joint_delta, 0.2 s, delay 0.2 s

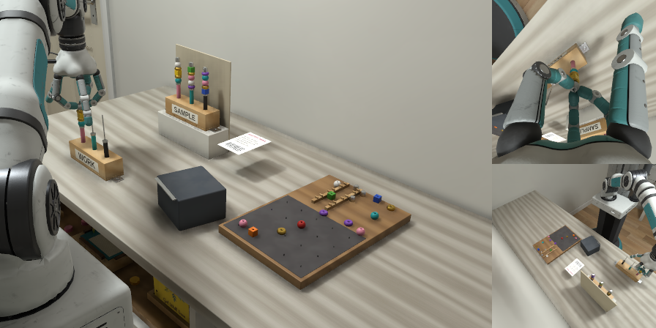R joints -55 52 54 0 74 55, 468 576 139, 0 0 -100, 100 0 0, 11, tips 0 -14 132, 98 -32 142, 7 12 132, -8 11 132, -92 -30 144. Torso joints 615. Base. Camera -111 -565 622, 64 62 -46, 71 -70 3

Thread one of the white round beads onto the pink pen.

R500500500500499500489t500505496i502499499m497496497r504495497l502500500 B500500500
